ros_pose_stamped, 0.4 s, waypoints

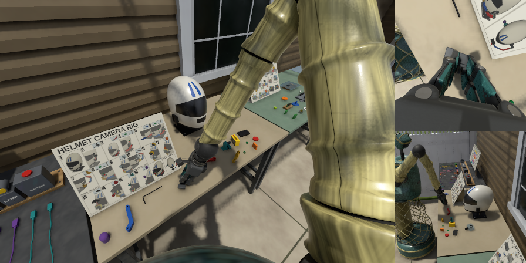R 538 -76 864, 14 35 -93, 94 -34 1, 17. Base. Head -15 40. Camera 133 -22 1483, 74 -20 -64, -26 -97 0
pose: {position: {x: 0.5378, y: -0.0759, z: 0.8639}, orientation: {x: -0.803, y: -0.564, z: -0.159, w: 0.103}}
gripper: {position: 0.0169}
base: {forward: 0.0000, left: 0.0000, turn_left: 0.000}
head: {pan: -0.258, tilt: 0.699}

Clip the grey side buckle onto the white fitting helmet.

pose: {position: {x: 0.6310, y: -0.1676, z: 0.9372}, orientation: {x: -0.829, y: -0.473, z: -0.182, w: 0.237}}
gripper: {position: 0.0000}
